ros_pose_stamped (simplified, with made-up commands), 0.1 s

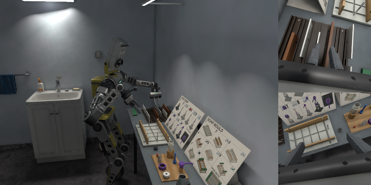R 342 -365 1079, 62 14 -77, 23 -97 0, 110. L 428 183 919, 23 -63 -75, -94 -34 0, 24. Base. Camera 572 -1724 1620, -16 94 -29, 99 17 0
right_pose: {position: {x: 0.3420, y: -0.3649, z: 1.0792}, orientation: {x: -0.934, y: -0.107, z: -0.338, w: 0.038}}
right_gripper: {position: 0.1100}
left_pose: {position: {x: 0.4280, y: 0.1835, z: 0.9193}, orientation: {x: 0.764, y: -0.538, z: 0.292, w: 0.205}}
left_gripper: {position: 0.0245}
base: {forward: 0.0000, left: 0.0000, turn_left: 0.000}

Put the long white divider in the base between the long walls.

right_pose: {position: {x: 0.3420, y: -0.3650, z: 1.0791}, orientation: {x: -0.934, y: -0.107, z: -0.338, w: 0.037}}
left_pose: {position: {x: 0.4341, y: 0.2214, z: 0.9073}, orientation: {x: 0.764, y: -0.539, z: 0.291, w: 0.204}}
